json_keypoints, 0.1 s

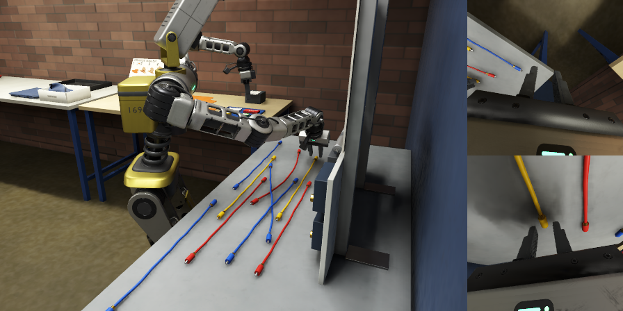R 577 137 32, 21 45 -87, -91 41 0, 28. L 312 430 205, 14 0 -99, -1 100 0, 28. Base. Camera 264 -1227 569, -1 93 -37, 100 1 -1
{"right": {"points": [551.8, 82.7, 135.8, 598.5, 127.4, 31.9, 554.5, 147.1, 31.8]}, "left": {"points": [295.8, 429.4, 323.4, 312.1, 453.4, 204.5, 312.4, 405.7, 204.5]}, "base": [0.0, 0.0, 0.000]}

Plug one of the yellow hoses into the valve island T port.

{"right": {"points": [551.8, 79.2, 124.2, 598.1, 124.3, 20.2, 554.0, 143.6, 20.1]}, "left": {"points": [295.8, 429.4, 323.4, 312.1, 453.4, 204.5, 312.3, 405.7, 204.5]}}
